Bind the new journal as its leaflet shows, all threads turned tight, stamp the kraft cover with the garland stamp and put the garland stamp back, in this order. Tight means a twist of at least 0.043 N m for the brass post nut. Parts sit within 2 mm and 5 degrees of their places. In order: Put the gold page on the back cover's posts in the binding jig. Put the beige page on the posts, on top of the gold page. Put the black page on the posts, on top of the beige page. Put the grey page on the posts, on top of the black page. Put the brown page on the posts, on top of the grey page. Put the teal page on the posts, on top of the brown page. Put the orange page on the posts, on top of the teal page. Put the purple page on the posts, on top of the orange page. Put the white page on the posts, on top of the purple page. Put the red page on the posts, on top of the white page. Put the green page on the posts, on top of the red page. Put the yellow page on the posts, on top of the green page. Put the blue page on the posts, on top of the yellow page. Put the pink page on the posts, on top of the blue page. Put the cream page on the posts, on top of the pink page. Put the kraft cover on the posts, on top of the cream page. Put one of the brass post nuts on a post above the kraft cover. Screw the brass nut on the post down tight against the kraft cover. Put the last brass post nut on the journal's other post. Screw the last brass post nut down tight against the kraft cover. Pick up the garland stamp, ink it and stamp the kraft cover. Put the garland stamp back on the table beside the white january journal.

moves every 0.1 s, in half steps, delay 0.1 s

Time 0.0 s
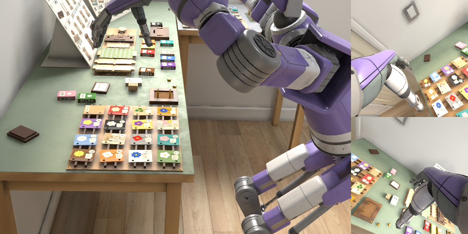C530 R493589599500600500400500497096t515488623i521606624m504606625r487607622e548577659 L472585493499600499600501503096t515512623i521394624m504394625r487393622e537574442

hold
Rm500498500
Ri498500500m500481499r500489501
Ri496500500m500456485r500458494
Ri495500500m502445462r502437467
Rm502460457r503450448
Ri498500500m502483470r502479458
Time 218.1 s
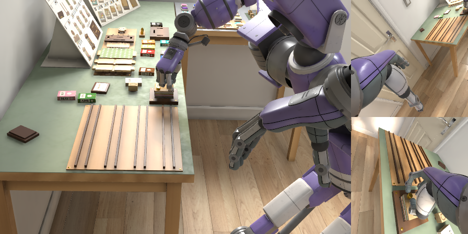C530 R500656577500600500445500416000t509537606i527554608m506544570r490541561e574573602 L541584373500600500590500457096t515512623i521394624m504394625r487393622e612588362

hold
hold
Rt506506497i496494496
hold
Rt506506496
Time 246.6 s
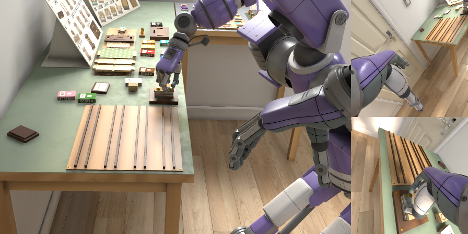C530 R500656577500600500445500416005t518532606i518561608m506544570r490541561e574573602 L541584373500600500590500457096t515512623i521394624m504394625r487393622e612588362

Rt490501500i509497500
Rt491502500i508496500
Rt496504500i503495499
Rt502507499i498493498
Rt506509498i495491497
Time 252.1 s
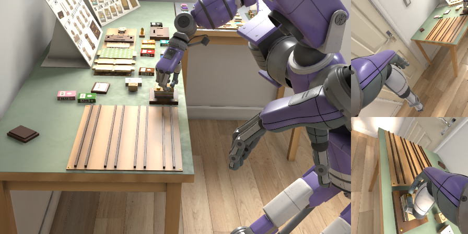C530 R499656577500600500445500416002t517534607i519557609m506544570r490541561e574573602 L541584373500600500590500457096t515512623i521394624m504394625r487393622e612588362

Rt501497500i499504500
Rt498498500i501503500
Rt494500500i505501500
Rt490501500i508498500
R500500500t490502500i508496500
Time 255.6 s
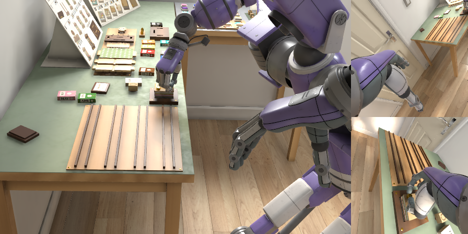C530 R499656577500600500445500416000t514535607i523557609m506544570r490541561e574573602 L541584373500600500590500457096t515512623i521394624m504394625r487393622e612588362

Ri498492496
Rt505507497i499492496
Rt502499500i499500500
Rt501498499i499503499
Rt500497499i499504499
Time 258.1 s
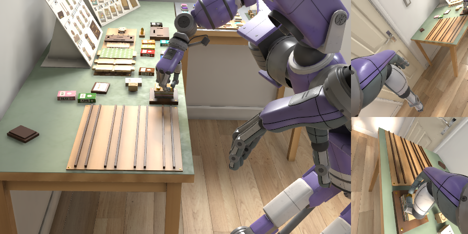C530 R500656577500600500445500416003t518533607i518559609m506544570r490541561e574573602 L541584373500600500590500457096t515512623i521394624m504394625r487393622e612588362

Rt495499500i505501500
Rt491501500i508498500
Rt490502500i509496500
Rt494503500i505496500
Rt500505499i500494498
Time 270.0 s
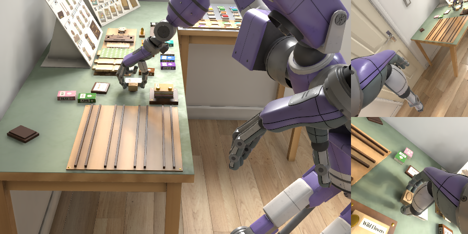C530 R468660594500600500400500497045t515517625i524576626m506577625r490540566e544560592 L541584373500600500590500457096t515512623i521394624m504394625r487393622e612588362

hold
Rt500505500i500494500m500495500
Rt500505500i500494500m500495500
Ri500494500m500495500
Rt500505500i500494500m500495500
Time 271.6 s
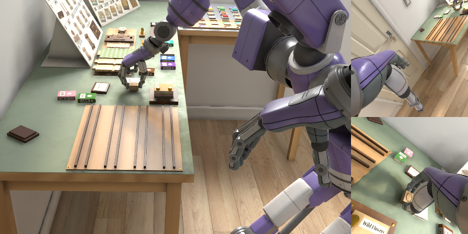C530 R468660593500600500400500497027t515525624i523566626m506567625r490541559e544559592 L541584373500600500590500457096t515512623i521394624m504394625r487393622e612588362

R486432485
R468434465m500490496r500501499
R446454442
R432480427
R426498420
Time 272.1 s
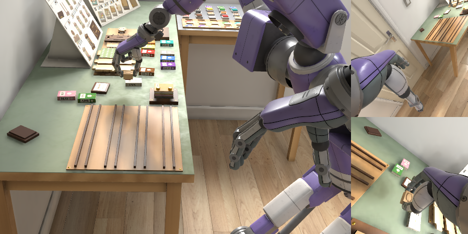C530 R460646585500600500400500497027t515525624i523566626m506567625r490542556e538550583 L541584373500600500590500457096t515512623i521394624m504394625r487393622e612588362

R427502417
R424498414
R427498415
R425500416e435508438
R425500416e440516443
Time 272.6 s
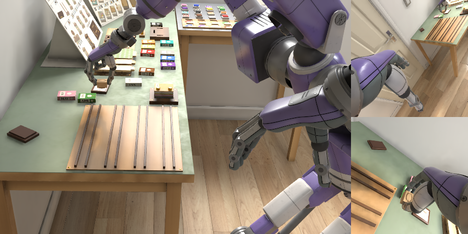C530 R441646563500600500400500497027t515525624i523566626m506567625r490542556e518549566 L541584373500600500590500457096t515512623i521394624m504394625r487393622e612588362

R425500418e446522450
R427500417e449530455
R425500416e451538463
R425500416e453548471
R423498416e452558475
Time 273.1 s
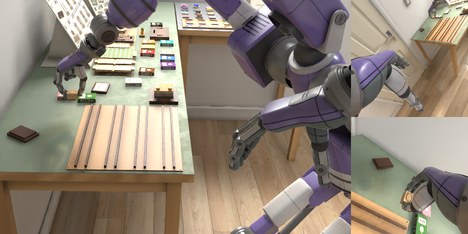C530 R421646542500600500400500497027t515525624i523566626m506567625r490542556e505558555 L541584373500600500590500457096t515512623i521394624m504394625r487393622e612588362

R425498418e452562467
R423498416e450572459
R423500416e454580450
R432512427e457586443
R443528438e466586439
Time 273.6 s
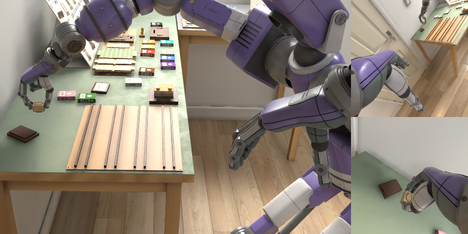C530 R402646521501600500400501497027t515525624i523566626m506567625r490542556e492577544 L541584373500600500590500457096t515512623i521394624m504394625r487393622e612588362

R465540459e477570456
R483546482
R495532497
hold
hold
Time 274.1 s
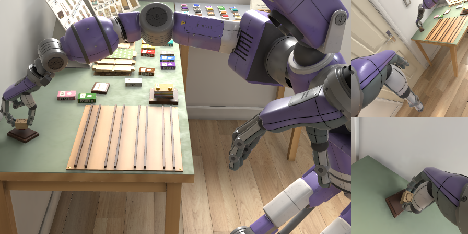C530 R396655514500600500400500497027t515525624i523566626m506567625r490542556e489588537 L541584373500600500590500457096t515512623i521394624m504394625r487393622e612588362

hold
R501502496
R502504491
R502506491
R501508498
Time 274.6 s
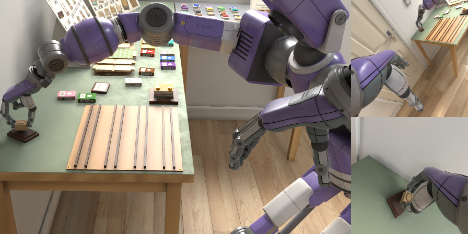C530 R396656512500600500400500497027t515525624i523566626m506567625r490542556e489588537 L541584373500600500590500457096t515512623i521394624m504394625r487393622e612588362

R502508501
R500508502
R500506500
R500508500e501510506
R500508500
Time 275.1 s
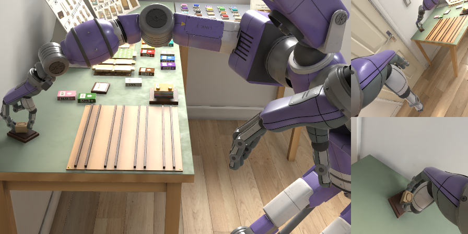C530 R396657512499600500400499497026t515525624i523566626m506567625r490542556e489589537 L541584373500600500590500457096t515512623i521394624m504394625r487393622e612588362

R500508500
hold
hold
R500510500
R500512500
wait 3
R502484500
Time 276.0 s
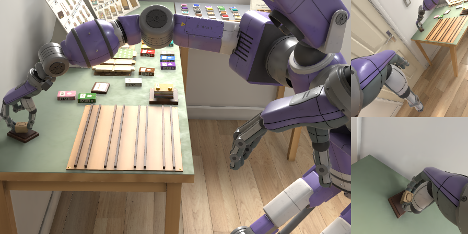C530 R396657512499600500400499497026t515525624i523566626m506567625r490542556e489590538 L541584373500600500590500457096t515512623i521394624m504394625r487393622e612588362

R505456503
R526440520e516450554
R552446541500502500500
R574466555
R584484563t503522493m500491497r500501499
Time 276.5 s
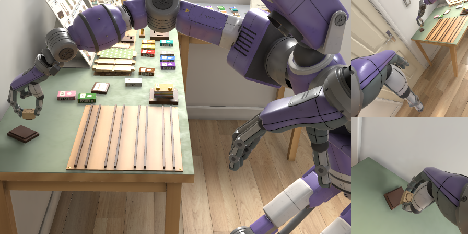C530 R405646519499600500400499498027t515525624i523566626m506567625r490542556e495577552 L541584373500600500590500457096t515512623i521394624m504394625r487393622e612588362

R589500564
R590502564500502498500
R593502567
R591500566
R589500566
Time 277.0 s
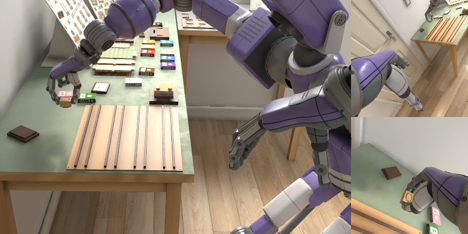C530 R428646536499600500400499498026t516525624i523566626m506567625r490543555e511574578 L541584373500600500590500457096t515512623i521394624m504394625r487393622e612588362

R590502568500502498500e586574602
R584502561e585614592
R580504554e582658570
R577502553e578686538
R583502559t501522494e582680514
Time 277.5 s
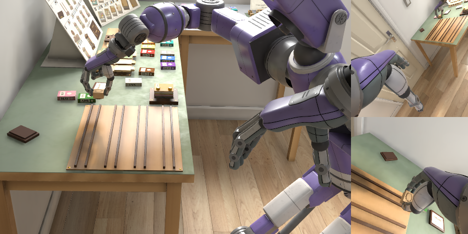C530 R449646550498600499400498499026t516525624i523566626m506567625r490543555e533607598 L541585373500600500590500457096t515512623i521394624m504394625r487393622e612588362

R589502566501502498500
R590502570
R590502570
R590502568501502498500e591554493
R591502568e593542491
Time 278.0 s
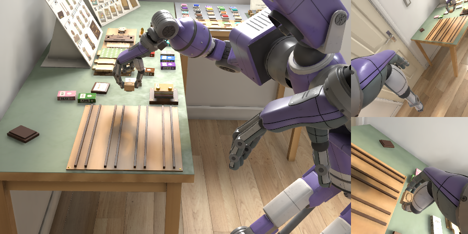C530 R471646567498600499400498501027t516525624i523566626m506567625r490543555e555635596 L541584373500600500590500457096t515512623i521394624m504394625r487393622e612588362

R592500569
R589502566
R584502561501502498500
R566508547
R543518532
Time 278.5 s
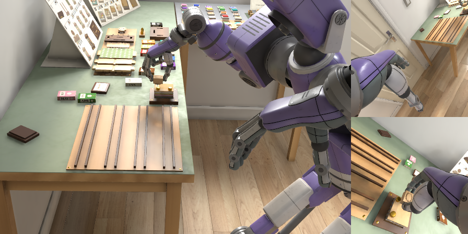C530 R492646582498600499400498502027t516525624i523566626m506567625r490543555e575643591 L541584373500600500590500457096t515512623i521394624m504394625r487393622e612588362

R521520519
hold
hold
hold
R501504498
R503506495
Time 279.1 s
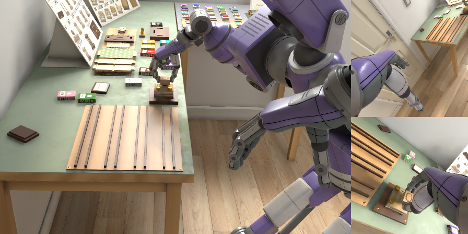C530 R495649584499600500400499502027t516525624i523566626m506567625r490543555e579645589 L541584373500600500590500457096t515512623i521394624m504394625r487393622e612588362

R503508497
R502506500
R500508500
R500508500
R500508500
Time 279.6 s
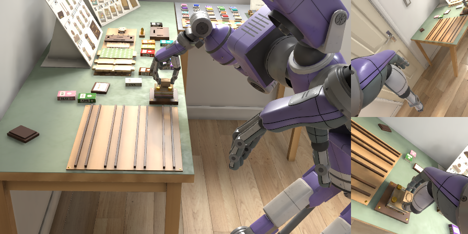C530 R495651584499600500400499502026t515525624i523566626m506567625r490543555e580646589 L541584373500600500590500457096t515512623i521394624m504394625r487393622e612588362

R500510500
hold
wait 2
R500502500
R498494500
R488476503
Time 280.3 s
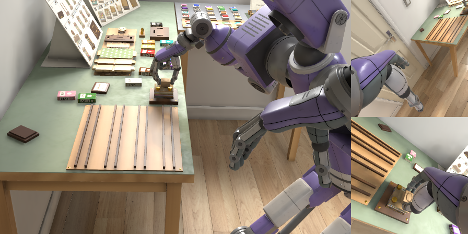C530 R496650584499600500400499502026t515525624i523566626m506567625r490543555e580645589 L541584373500600500590500457096t515512623i521394624m504394625r487393622e612588362

R473462509500498500500
R441474519
R412494529500496500500
R399508532500496500500
R401516531500496500500
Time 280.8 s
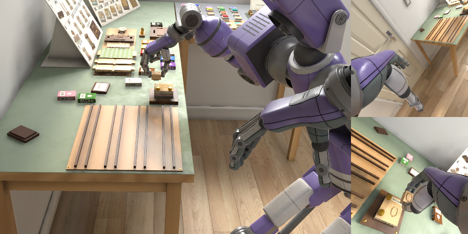C530 R482646588500600499400500500027t515525624i523566626m506567625r490543555e566638595 L541584373500600500590500457096t515512623i521394624m504394625r487393622e612588362

R426540525502496501500
R453562516
R479562507500498502500
R492552502
R500532500
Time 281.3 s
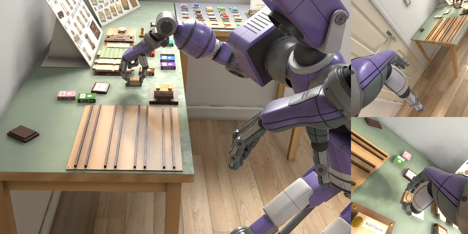C530 R468657593500600500400500497027t515525624i523566626m506567625r490543555e561637596 L541584373500600500590500457096t515512623i521394624m504394625r487393622e612588362

R500518500t501517496i500491497m500493498
Rt500506499i500497499m500498499
Rt500499500i500501500m500501500
Rt500499500i499502500
Rt500499500i499502500m500502500
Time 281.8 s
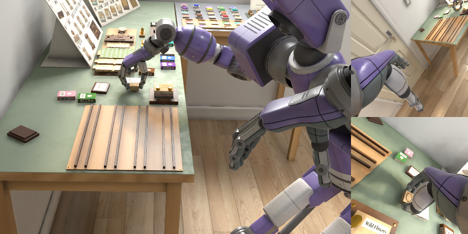C530 R468660593500600500400500497030t515523625i524568626m506569625r490543555e562638595 L541584373500600500590500457096t515512623i521394624m504394625r487393622e612588362

Rt500498500i500502500m500502500
Rt500495500i500507500m500506500r500499502
Rt500494500i500507500r500499505
Rt500497500i500505500m500504500r500499505
Rr500499505
Rr500499505
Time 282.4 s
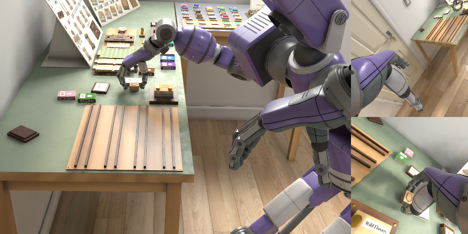C530 R468661593500600500400500497043t515518625i523575626m506575625r490542560e562638595 L541584373500600500590500457096t515512623i521394624m504394625r487393622e612588362

Rr500499505
Rr500499503
hold
hold
R500478500t500495500i500505500m500505500
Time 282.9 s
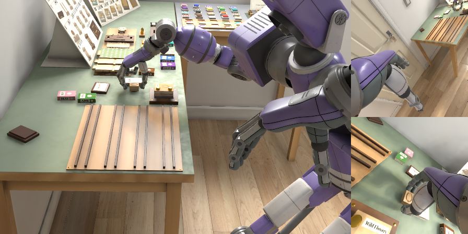C530 R468661593500600500400500497043t515518625i523575626m506575625r490540566e562638595 L541584373500600500590500457096t515512623i521394624m504394625r487393622e612588362

R500452502t500491500i500509500m500509500
R503428505t500492500
R509416512
R516416523
R520422530
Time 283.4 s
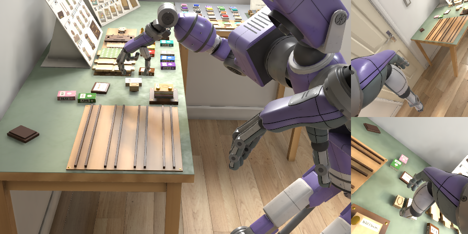C530 R470643595499600500400499497060t515509625i523584626m506584625r490540566e558633598 L541584373500600500590500457096t515512623i521394624m504394625r487393622e612588362

R520436530
R514452523
R508474515
hold
hold
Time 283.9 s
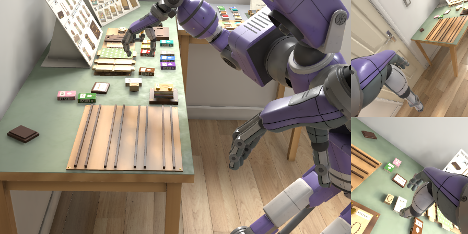C530 R473633600499600500400499497060t515509625i523584626m506584625r490540566e556629599 L541584373500600500590500457096t515512623i521394624m504394625r487393622e612588362

hold
hold
hold
hold
hold
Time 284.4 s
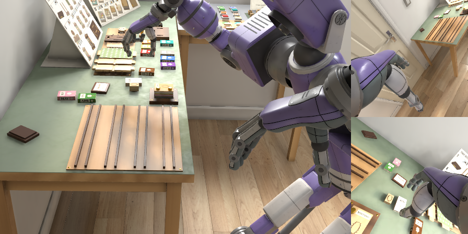C530 R473633600500600500400500497060t515509625i523584626m506584625r490540566e556629599 L541584373500600500590500457096t515512623i521394624m504394625r487393622e612588362

hold
hold
hold
hold
hold
